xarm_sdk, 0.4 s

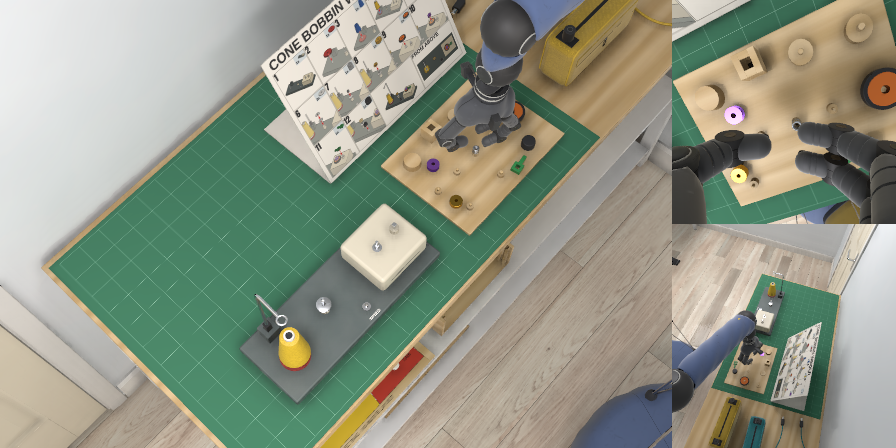R 685 -365 919, 9 -1 -100, -79 -61 -6, 23, tips 0 -23 158, 15 22 160, -15 22 160. Base. Camera 603 506 2366, 18 -39 -90, -95 -30 -6
arm.set_servo_cartesian([684.7, -365.4, 918.7, -176.5, -3.5, -52.6])
arm.set_gripper_position(128)
arm.move_thumb(0.0, -23.4, 158.2)
arm.move_index(15.2, 21.9, 160.0)
arm.move_middle(-15.2, 22.1, 159.9)
base.move(0.0, 0.0, 0.0)

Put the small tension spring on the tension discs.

arm.set_servo_cartesian([680.4, -376.0, 896.1, -179.5, -0.3, -52.8])
arm.set_gripper_position(129)
arm.move_index(15.2, 21.9, 160.1)
arm.move_middle(-15.2, 22.1, 160.0)
base.move(0.0, -0.1, 0.0)
